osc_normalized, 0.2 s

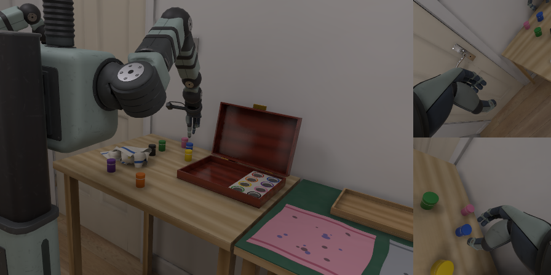R 599 -79 90, 1 0 -100, 95 32 1, 40, tips 13 13 105, 20 66 106, 5 66 105, -9 34 55. L 438 383 260, 0 0 -100, -98 20 0, 36, tips 13 -15 104, 18 -64 105, 4 -64 105, -10 -64 102. Base. Camera -525 -651 470, 87 39 -30, 43 -90 8

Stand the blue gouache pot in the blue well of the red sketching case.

[0.036, 0.034, -0.088, -0.003, 0.008, -0.078, 0.00, 0.000, 0.000, 0.000, 0.000, 0.000, 0.000, 0.000, 0.000, 0.000, 0.000, 0.000, 0.000, 0.000, 0.000, 0.000, 0.000, 0.000, 0.000, 0.09, 0.000, 0.000, 0.000, 0.000, 0.000, 0.000, 0.000, 0.000, 0.000, 0.000, 0.000, 0.000, 0.000, 0.000, 0.000]
